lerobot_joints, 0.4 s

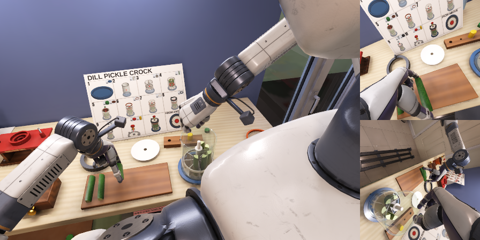R joints 132 24 -124 130 78 -33 12, 420 -10 208, 44 -18 -88, 0 98 -20, 8, tips 15 30 125, 16 63 126, 7 44 74, -10 41 66, -21 39 59. L joints 44 64 -47 120 69 -80 51, 450 246 94, -35 -20 -91, -93 4 35, 65, tips 15 7 124, 15 -102 125, 6 -44 66, -9 -40 59, -21 -40 53. Torso joints 748. Base. Camera 2 203 621, 72 -29 -63, -39 -92 -2
{"right_j1.pos": 131.7, "right_j2.pos": 24.1, "right_j3.pos": -124.1, "right_j4.pos": 129.6, "right_j5.pos": 77.6, "right_j6.pos": -33.4, "right_j7.pos": 12.4, "right_grip.pos": 9, "right_thumb_x.pos": 15.2, "right_thumb_y.pos": 30.1, "right_thumb_z.pos": 124.8, "right_index_x.pos": 15.6, "right_index_y.pos": 63.1, "right_index_z.pos": 125.5, "right_middle_x.pos": 6.6, "right_middle_y.pos": 44.0, "right_middle_z.pos": 73.8, "right_ring_x.pos": -9.7, "right_ring_y.pos": 40.5, "right_ring_z.pos": 65.7, "right_little_x.pos": -21.1, "right_little_y.pos": 39.2, "right_little_z.pos": 59.3, "left_j1.pos": 43.7, "left_j2.pos": 64.1, "left_j3.pos": -46.9, "left_j4.pos": 119.8, "left_j5.pos": 69.3, "left_j6.pos": -79.7, "left_j7.pos": 50.6, "left_grip.pos": 68, "left_thumb_x.pos": 14.9, "left_thumb_y.pos": 7.3, "left_thumb_z.pos": 124.1, "left_index_x.pos": 15.3, "left_index_y.pos": -102.2, "left_index_z.pos": 124.8, "left_middle_x.pos": 6.3, "left_middle_y.pos": -43.5, "left_middle_z.pos": 66.1, "left_ring_x.pos": -9.4, "left_ring_y.pos": -39.9, "left_ring_z.pos": 58.8, "left_little_x.pos": -20.7, "left_little_y.pos": -40.4, "left_little_z.pos": 53.3, "t1.pos": 748.3, "forward.pos": 0.0, "left.pos": 0.0, "turn_left.pos": 0.0}

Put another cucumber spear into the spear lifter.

{"right_j1.pos": 124.9, "right_j2.pos": 21.3, "right_j3.pos": -105.0, "right_j4.pos": 115.5, "right_j5.pos": 115.3, "right_j6.pos": -40.8, "right_j7.pos": -41.4, "right_grip.pos": 9, "right_thumb_x.pos": 15.1, "right_thumb_y.pos": 30.2, "right_thumb_z.pos": 124.8, "right_index_x.pos": 15.6, "right_index_y.pos": 63.1, "right_index_z.pos": 125.5, "right_middle_x.pos": 6.6, "right_middle_y.pos": 44.1, "right_middle_z.pos": 73.5, "right_ring_x.pos": -9.7, "right_ring_y.pos": 40.6, "right_ring_z.pos": 66.1, "right_little_x.pos": -21.3, "right_little_y.pos": 39.5, "right_little_z.pos": 59.1, "left_j1.pos": 53.5, "left_j2.pos": 53.5, "left_j3.pos": -45.9, "left_j4.pos": 106.1, "left_j5.pos": 94.5, "left_j6.pos": -98.7, "left_j7.pos": 73.4, "left_grip.pos": 53, "left_thumb_x.pos": 15.0, "left_thumb_y.pos": -7.7, "left_thumb_z.pos": 126.7, "left_index_x.pos": 15.4, "left_index_y.pos": -87.9, "left_index_z.pos": 128.0, "left_middle_x.pos": 6.3, "left_middle_y.pos": -44.6, "left_middle_z.pos": 62.6, "left_ring_x.pos": -9.9, "left_ring_y.pos": -41.2, "left_ring_z.pos": 56.6, "left_little_x.pos": -20.9, "left_little_y.pos": -40.8, "left_little_z.pos": 51.7, "t1.pos": 748.2, "forward.pos": 0.0, "left.pos": -0.1, "turn_left.pos": 0.0}
